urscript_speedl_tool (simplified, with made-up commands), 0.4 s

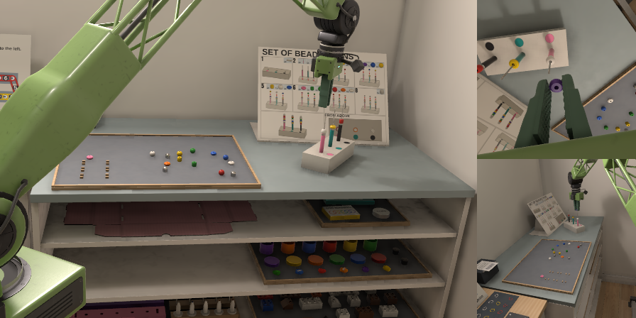R 258 405 1512, -1 100 0, -39 -1 -92, 16. Base. Camera 579, 3 35 94, 100 -8 0

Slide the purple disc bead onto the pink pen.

speedl(in_tool([0.015, -0.016, 0.006, 0.00, 0.00, 0.00]), a=5)
rq_move(221)
set_base([0.000, 0.000, 0.000])
